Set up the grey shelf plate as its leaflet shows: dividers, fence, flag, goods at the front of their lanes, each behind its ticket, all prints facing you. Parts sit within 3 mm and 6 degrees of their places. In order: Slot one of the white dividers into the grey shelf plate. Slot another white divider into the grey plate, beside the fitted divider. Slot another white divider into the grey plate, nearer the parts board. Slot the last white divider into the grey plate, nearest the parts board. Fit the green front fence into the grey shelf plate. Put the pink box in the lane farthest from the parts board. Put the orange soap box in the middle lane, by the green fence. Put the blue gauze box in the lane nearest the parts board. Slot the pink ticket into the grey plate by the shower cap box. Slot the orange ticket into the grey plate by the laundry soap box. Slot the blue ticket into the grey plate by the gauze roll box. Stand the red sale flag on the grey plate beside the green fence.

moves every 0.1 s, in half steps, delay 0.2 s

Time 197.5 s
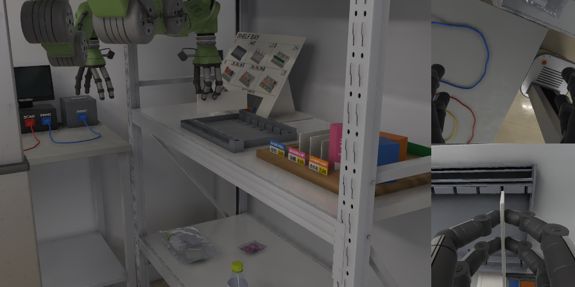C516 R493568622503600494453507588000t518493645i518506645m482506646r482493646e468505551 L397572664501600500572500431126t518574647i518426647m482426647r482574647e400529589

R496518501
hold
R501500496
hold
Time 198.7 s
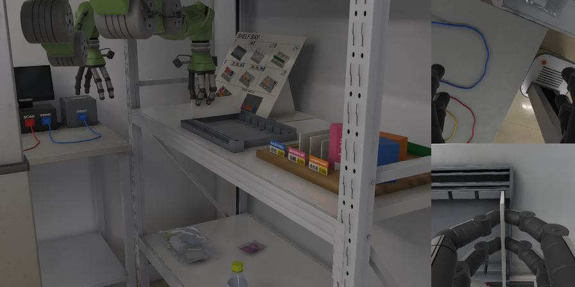C516 R490573627501600499453501588000t518493645i518506645m482506646r482493646e467507553 L397572663501600500572500431126t518574647i518426647m482426647r482574647e400529589

R498508498
R499508496
R501506496
R501508496
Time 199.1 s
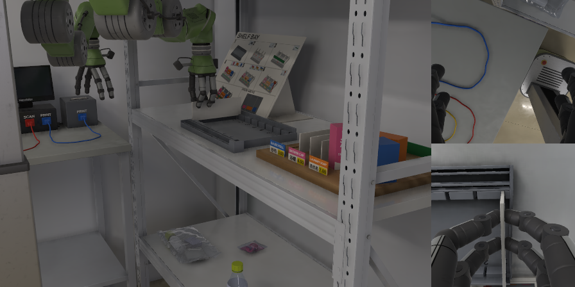C516 R490575627501600500453501588000t518493645i518506645m482506646r482493646e467508553 L397572664501600500572499431126t518574647i518426647m482426647r482574647e400529589

R499508496t500529481m500458465
R499508496
R499506496
R501506496
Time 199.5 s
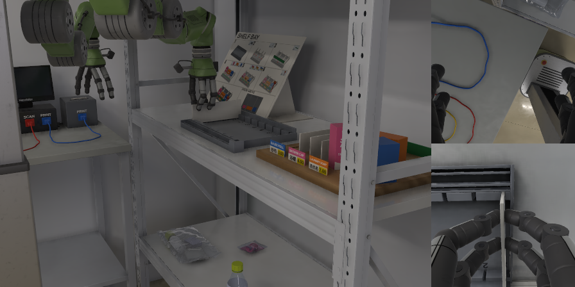C516 R490577627501600500453501588000t518493645i518506645m482506646r482493646e467509553 L397572664501600500572500431126t518574647i518426647m482426647r482574647e400529589

R499508496
Re500506502
R499498496
hold
